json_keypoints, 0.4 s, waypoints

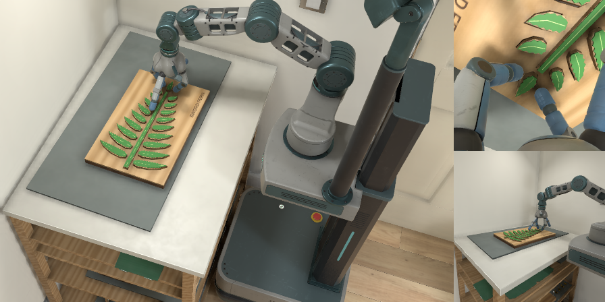R 554 -112 54, 1 -1 -100, 99 -13 1, 29, tips 0 -24 158, 117 0 144, 0 24 158, -116 0 144. Base. Camera 91 1109 1491, 11 -58 -81, -95 -29 8
{"arm": {"points": [552.6, -111.0, 174.3, 529.7, -108.5, 54.1, 578.0, -114.9, 54.6], "thumb": [0.0, -24.0, 158.0], "index": [116.6, 0.0, 144.2], "middle": [0.0, 23.7, 157.9], "ring": [-116.4, 0.0, 144.1]}, "base": [0.0, 0.0, 0.000]}

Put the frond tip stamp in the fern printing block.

{"arm": {"points": [533.0, -80.6, 217.7, 475.3, -80.6, 97.4, 592.2, -83.2, 98.1], "thumb": [0.0, -60.1, 157.6], "index": [122.9, 0.0, 138.2], "middle": [0.0, 62.2, 157.3], "ring": [-123.8, 0.0, 138.4]}}
